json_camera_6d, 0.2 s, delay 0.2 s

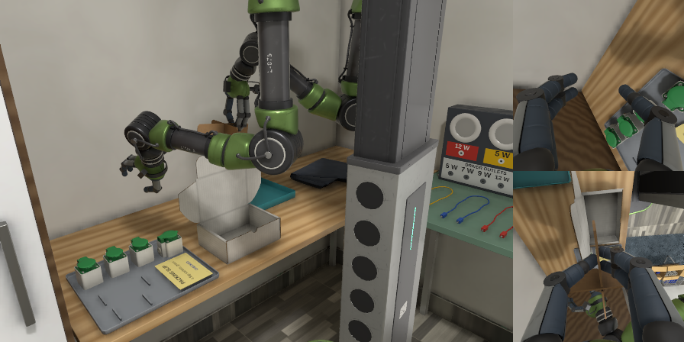R -65 -136 1174, -5 97 23, 66 21 -72, 0, tips 0 -8 145, 12 7 146, -12 7 146. L -351 26 1141, -54 34 77, 68 71 17, 60, tips 0 39 145, 12 -38 147, -12 -38 147. Base. Camera 653, -3 -94 -35
{"right": {"position": [-0.065, -0.136, 1.174], "rotation": [0.751, -0.109, 0.651, 0.657, 0.206, -0.725], "gripper": 0.000, "thumb": [0.000, -0.008, 0.145], "index": [0.012, 0.007, 0.146], "middle": [-0.012, 0.007, 0.146]}, "left": {"position": [-0.351, 0.026, 1.141], "rotation": [0.485, -0.617, 0.620, 0.685, 0.709, 0.169], "gripper": 0.060, "thumb": [0.000, 0.039, 0.145], "index": [0.012, -0.038, 0.147], "middle": [-0.012, -0.038, 0.147]}, "base": [0.000, 0.000, 0.000]}

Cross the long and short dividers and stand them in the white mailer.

{"right": {"position": [-0.015, -0.044, 1.176], "rotation": [0.769, -0.201, 0.607, 0.639, 0.207, -0.741], "gripper": 0.000, "thumb": [0.000, 0.004, 0.139], "index": [0.012, -0.005, 0.140], "middle": [-0.012, -0.007, 0.139]}, "left": {"position": [-0.331, 0.048, 1.145], "rotation": [-0.165, -0.731, 0.662, 0.717, 0.372, 0.589], "gripper": 0.060, "thumb": [0.000, 0.039, 0.146], "index": [0.012, -0.037, 0.147], "middle": [-0.012, -0.038, 0.147]}, "base": [0.000, 0.000, 0.000]}
